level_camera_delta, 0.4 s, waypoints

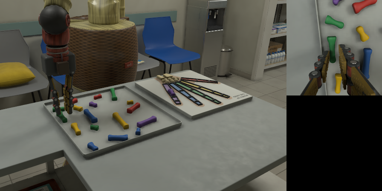R -251 422 847, 0 100 -1, 84 0 54, 20. Base. Camera 1289, 1 40 91, 100 -2 0

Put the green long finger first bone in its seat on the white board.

R500500500500519500540 B500500500
